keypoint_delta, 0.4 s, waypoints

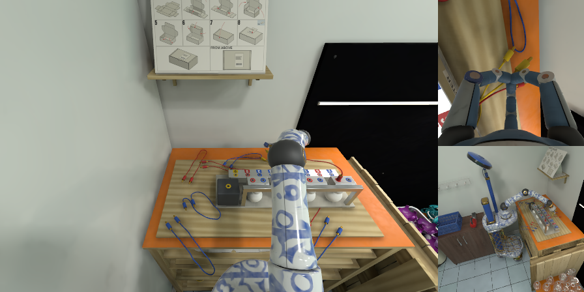R 289 665 707, -22 85 49, 61 -27 74, 0, tips 0 -6 133, 4 3 133, -7 4 134. Base. Head 0 40. Camera 1602, 0 64 76, 100 0 0

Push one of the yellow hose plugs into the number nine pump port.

R426413527442497447444475512t500525476i473484463m530482461 B500500500
